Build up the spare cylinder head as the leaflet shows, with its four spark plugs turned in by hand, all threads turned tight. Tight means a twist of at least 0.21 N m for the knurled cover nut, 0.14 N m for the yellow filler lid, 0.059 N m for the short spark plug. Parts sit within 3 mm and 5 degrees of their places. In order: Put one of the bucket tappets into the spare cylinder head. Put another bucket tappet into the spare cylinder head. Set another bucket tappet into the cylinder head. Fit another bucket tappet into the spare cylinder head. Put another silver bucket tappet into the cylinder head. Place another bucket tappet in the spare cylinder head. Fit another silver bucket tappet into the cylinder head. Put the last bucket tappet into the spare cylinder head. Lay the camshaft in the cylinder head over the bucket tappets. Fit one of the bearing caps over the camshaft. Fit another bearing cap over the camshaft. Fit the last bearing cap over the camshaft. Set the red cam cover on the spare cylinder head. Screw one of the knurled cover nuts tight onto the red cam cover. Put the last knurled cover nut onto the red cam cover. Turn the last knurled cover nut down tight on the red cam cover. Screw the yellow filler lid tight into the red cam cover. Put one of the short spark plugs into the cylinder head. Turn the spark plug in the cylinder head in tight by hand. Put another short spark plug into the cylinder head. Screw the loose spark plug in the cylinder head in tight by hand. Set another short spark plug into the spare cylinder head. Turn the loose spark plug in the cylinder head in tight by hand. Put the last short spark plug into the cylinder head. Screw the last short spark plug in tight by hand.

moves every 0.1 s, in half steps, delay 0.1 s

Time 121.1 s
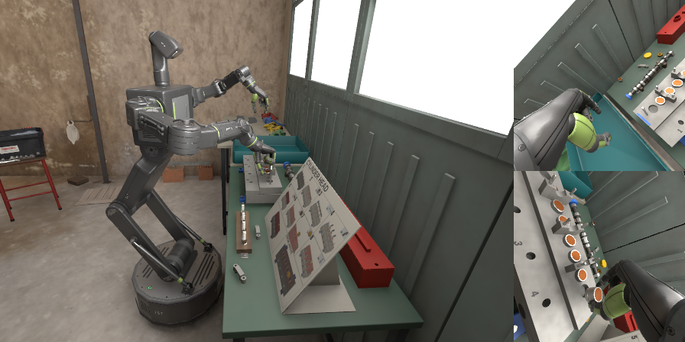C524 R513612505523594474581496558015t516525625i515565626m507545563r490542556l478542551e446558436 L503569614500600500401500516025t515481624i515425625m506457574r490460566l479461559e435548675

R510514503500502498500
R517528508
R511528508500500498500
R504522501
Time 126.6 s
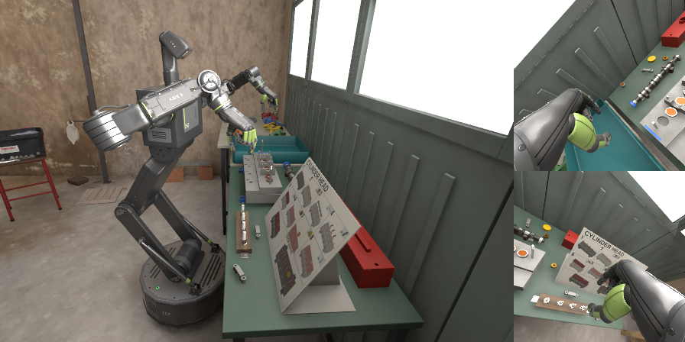C524 R491569449499600500599501484025t515519624i516574626m506543574r490540566l478539559e406547413 L518570611499600500402499517025t515481624i515425625m506457574r490460566l479461559e450547673

hold
hold
hold
hold
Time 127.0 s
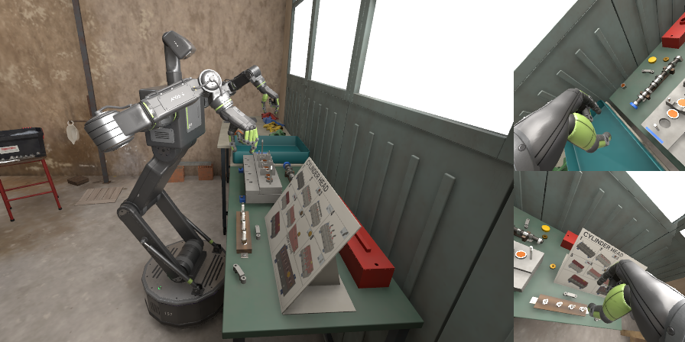C524 R489568449501600500599499483025t515519624i516574626m506543574r490540566l478539559e406547412 L516568611500600500402500517025t515481624i515425625m506457574r490460566l479461559e450548674

hold
hold
hold
hold
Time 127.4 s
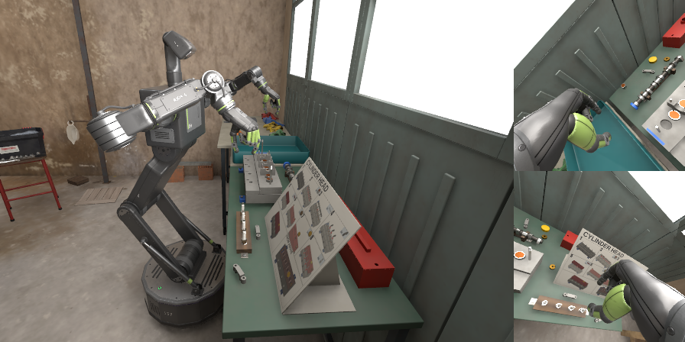C524 R492569448500600500599500483025t515519624i516574626m506543574r490540566l478539559e407547412 L518569611499600500402499517025t515481624i515425625m506457574r490460566l479461559e451547673

L498500498500502500500t500502500i500499500
L515518490504510498500t500506500i500495500
R502500500 L535536480508518497500i500495500
L548552470513526495500
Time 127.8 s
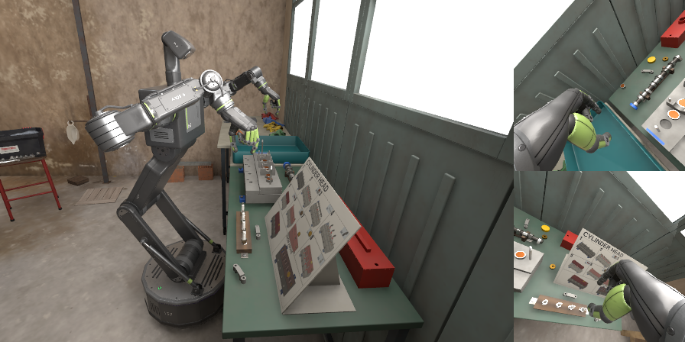C524 R490568448500600500599500483025t515519624i516574626m506543574r490540566l478539559e407547412 L518570611500600500402500519026t515482624i515425625m506457574r490460566l479461559e452548673

L555560464513530494500
L557564463513532492500
L557562463513534492500
L555564464513534490500
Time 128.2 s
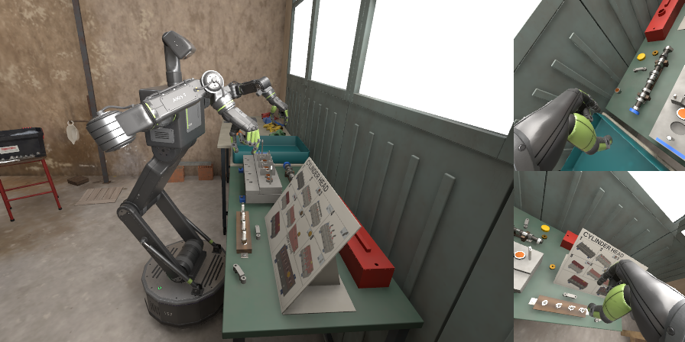C524 R491569448500600500599500483025t515519624i516574626m506543574r490540566l478539559e407547412 L531584603505599510409500541033t515487624i515420625m506457574r490460566l479461559e461550668

L555564464511532489500
L557564465512532487500
L557564465512532487500e538516470
L554564466510532487500
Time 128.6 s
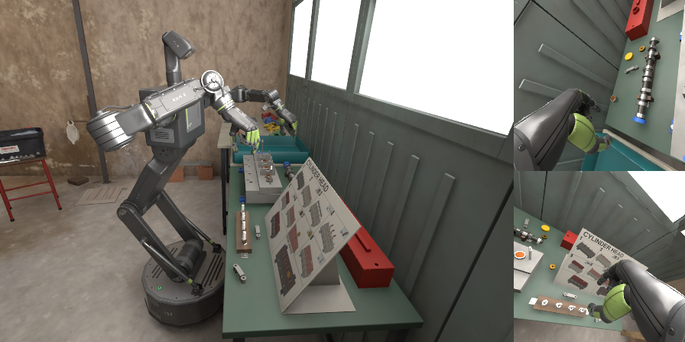C524 R491569448500600500599500483025t515519624i516574626m506543574r490540566l478539559e407547412 L544598595515597517422501563033t515487624i515420625m506457574r490460566l479461559e471555662

L556564467510534487500
L556564467508534485500
L554564466508532485500
L554564466506532485500
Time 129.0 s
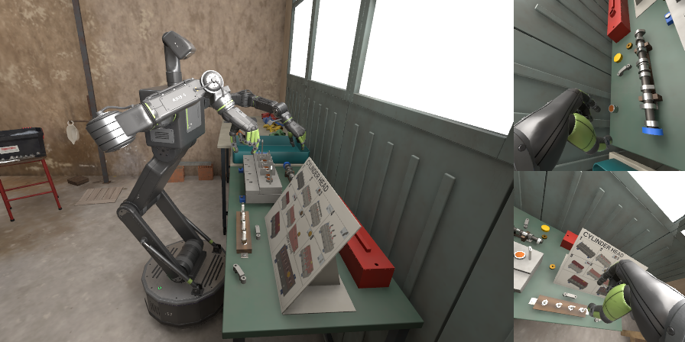C524 R491569448500600500599500483025t515519624i516574626m506543574r490540566l478539559e407547412 L557612588528594519440502580033t515487624i515420625m506457574r490460566l479461559e479559654

L556562467506532485500
L554562468506532485500
L550560472504530484500
L539544479501522488500
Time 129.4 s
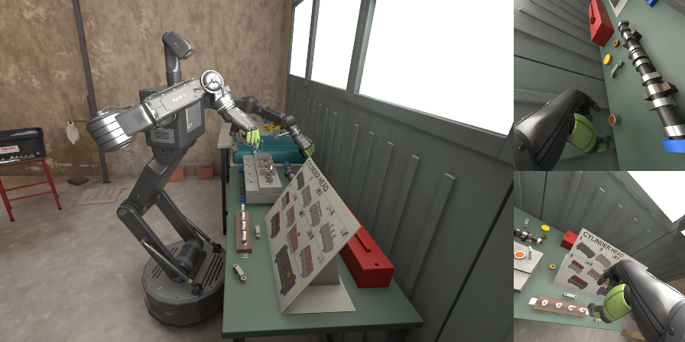C524 R491569448500600500599500483025t515519624i516574626m506543574r490540566l478539559e407547412 L569625581540590516459502591033t515487624i515420625m506457574r490460566l479461559e486567643

L526528487501514492500
L511512495501508494500
hold
L498496502
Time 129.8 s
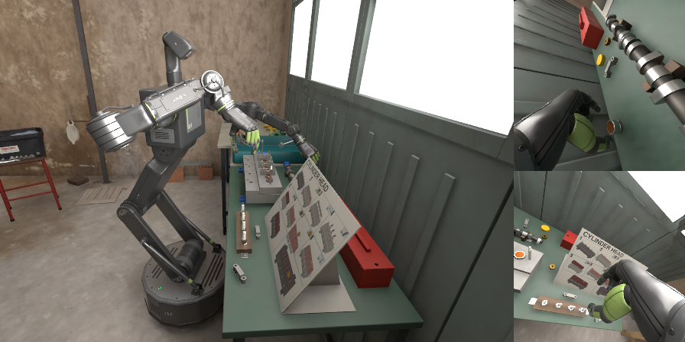C524 R491569448500600500599500483025t515519624i516574626m506543574r490540566l478539559e407547412 L577634576549587510473503596033t515487624i515420625m506457574r490460566l479461559e489572637

hold
L500498502
L507508505
L513516510
L513518512
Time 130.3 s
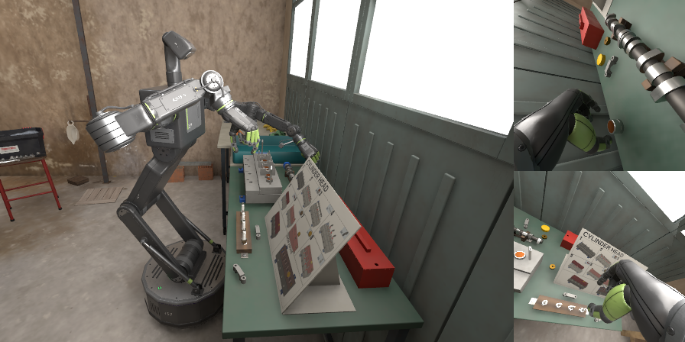C524 R491569448500600500599500483025t515519624i516574626m506543574r490540566l478539559e407547412 L578635577549586510474504596033t515487624i515420625m506457574r490460566l479461559e489573636

L511514511498500500500
hold
hold
hold
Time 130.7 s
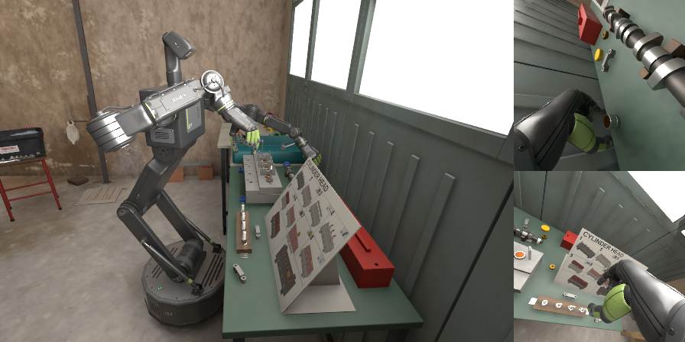C524 R491569448500600500599500483025t515519624i516574626m506543574r490540566l478539559e407547412 L580638579549587510474504596033t515487624i515420625m506457574r490460566l479461559e489576634

hold
hold
L500498500
L500496500
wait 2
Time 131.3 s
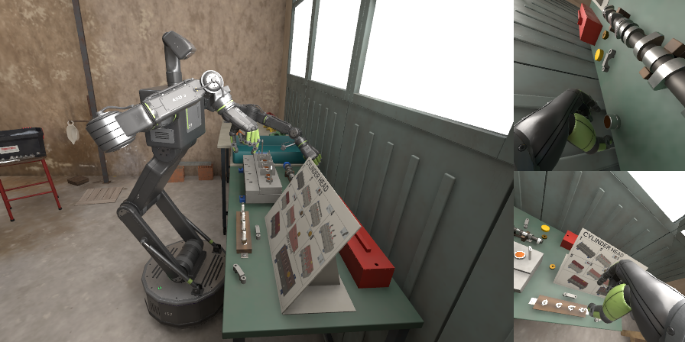C524 R491569448500600500599500483025t515519624i516574626m506543574r490540566l478539559e407547412 L581638579549586510474504596033t515487624i515420625m506457574r490460566l479461559e490576633

L498498502
Lt500495500i500505500
L494504501
L490510501t500495500i500505500
L492516501t500496500i500505500
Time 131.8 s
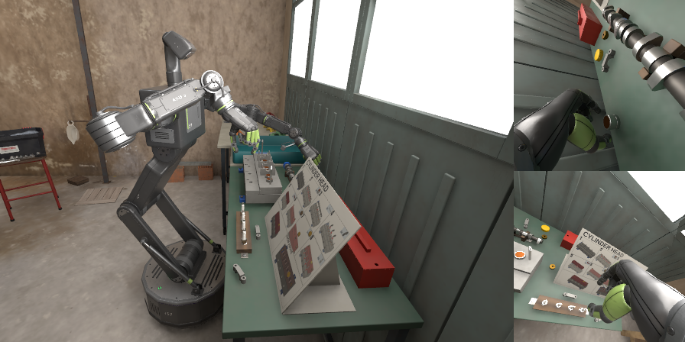C524 R491569448500600500599500483025t515519624i516574626m506543574r490540566l478539559e407547412 L580639578549586510474504596028t515483624i515424625m506457574r490460566l479461559e490576634

L496520502t500497500i500505500e503506490
L498514500t500497500i500505500
L500502500500500500500t500497500i500505500
Lt500497500i500505500
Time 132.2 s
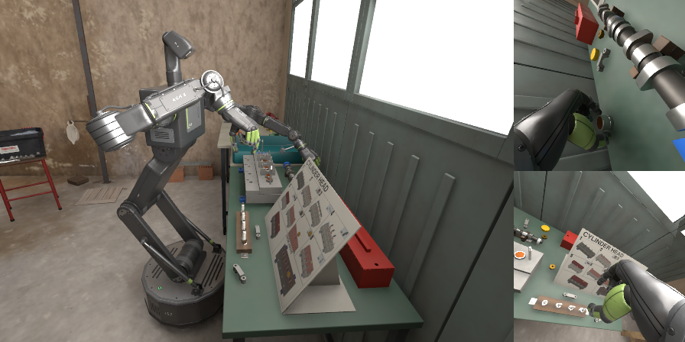C524 R491569448500600500599500483025t515519624i516574626m506543574r490540566l478539559e407547412 L580642578549586510474504596022t515480624i515428625m506457574r490460566l479461559e489577633

Lt500497500i500505500
Lt500496500i500505500
Li500505500
Lt499500500i500502499
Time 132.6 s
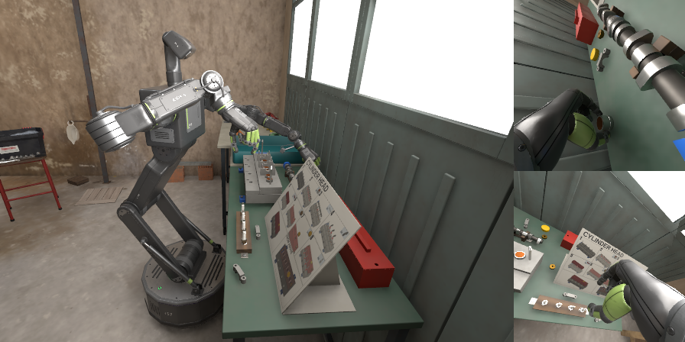C524 R491569448500600500599500483025t515519624i516574626m506543574r490540566l478539559e407547412 L580642578549587510474504596017t515477624i515433626m506457574r490460566l479461559e490577633

L498494502t500494499i501508498m500500499r500500499l500500499
L496482500t501487497i502513496m500500497r500500497l500500497
L492466497t501482496i502516495
L485460492m500500497r500500497
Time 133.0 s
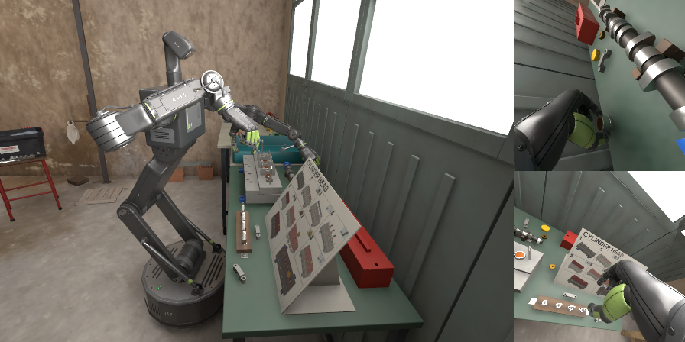C524 R491569448500600500599500483025t515519624i516574626m506543574r490540566l478539559e407547412 L579640578549587510474504596015t515476624i516435625m506457572r490460564l479461558e489576633

L475460487t501483496i502516495m500500497r500500497l501499498
L469452492500492500500m500500497l501499498
L460438497500484500500m500500497r500500497l501499498
L450420500500480500500m500500497r500500497l500500498
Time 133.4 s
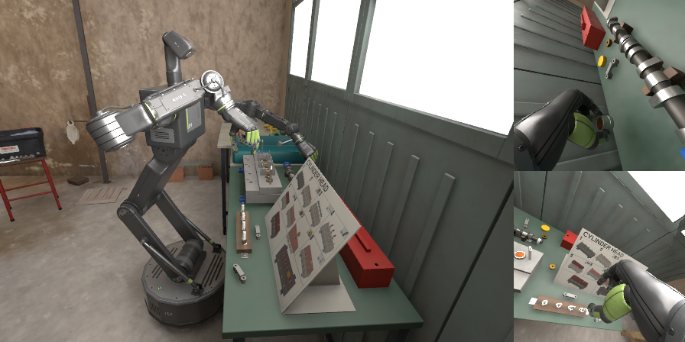C524 R491569448500600500599500483025t515519624i516574626m506543574r490540566l478539559e407547412 L575633576549587511471504596015t515476624i515435625m506457569r490460561l479460555e489570639

L443410503500476502500
L441402503500472502500m500500497r500499497l500500498
L443406503500472500500
L449416502500476500500m500500497l500499498
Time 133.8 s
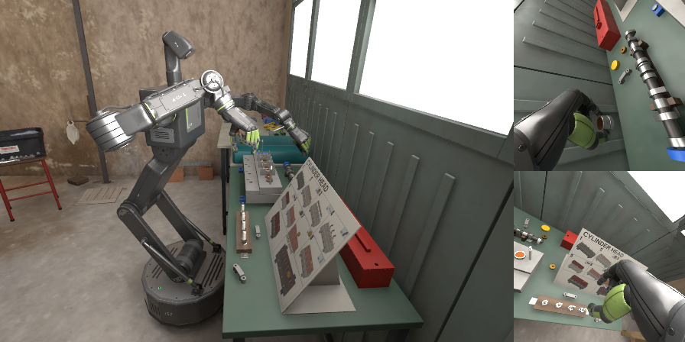C524 R491569448500600500599500483025t515519624i516574626m506543574r490540566l478539559e407547412 L562611577546586521453504588015t515476624i515435625m506456566r490460558l479460553e484562648

L459432503500480502500e495474509
L476462501m500499498r500499499e500482502
L492486501500496500500e500490502
hold
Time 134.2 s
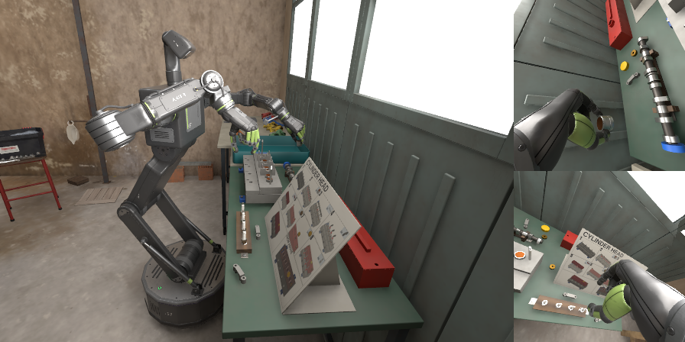C524 R491569448500600500599500483025t515519624i516574626m506543574r490540566l478539559e407547412 L555600577543587526443504582015t515476624i515435625m506456563r490459557l478459551e482556651

Lm500499500r499498499l500499500
hold
hold
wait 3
B496500501
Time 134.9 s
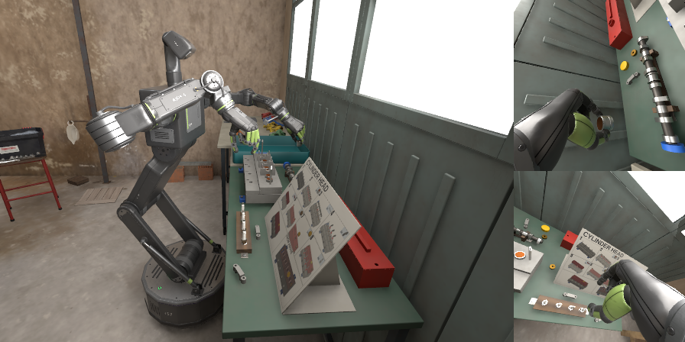C524 R491569448500600500599500483025t515519624i516574626m506543574r490540566l478539559e407547412 L555600577543586526443504582015t515476624i515435625m506455563r490457556l478458551e482556651

B484499503
L494496501 B470497505
B465496506
B471497506
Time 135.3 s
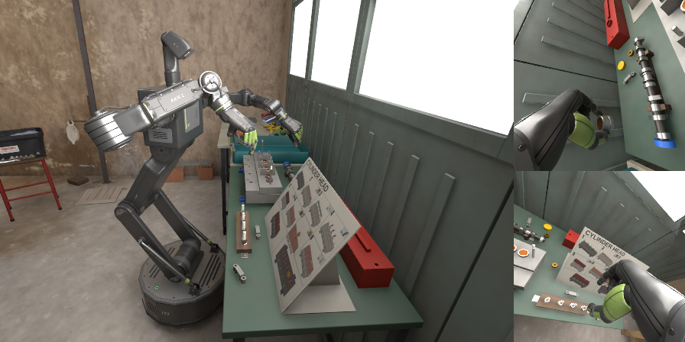C524 R487569450499600500599501484025t515519624i516574626m506543574r490540566l478539559e401547413 L550601579542587526442503582015t515476624i515435625m506455563r490457556l478458551e475556652

B486499503
hold
hold
hold
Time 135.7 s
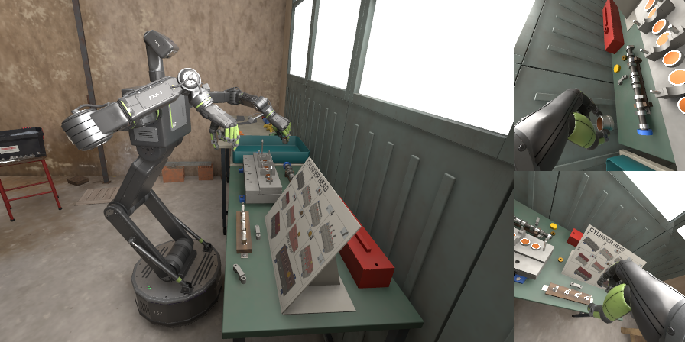C524 R475568451501600500599499485025t515519624i516574626m506543574r490540566l478539559e395547414 L537598581544586527442505581015t515476624i515435625m506455563r490457556l478458551e466556653

hold
hold
hold
hold
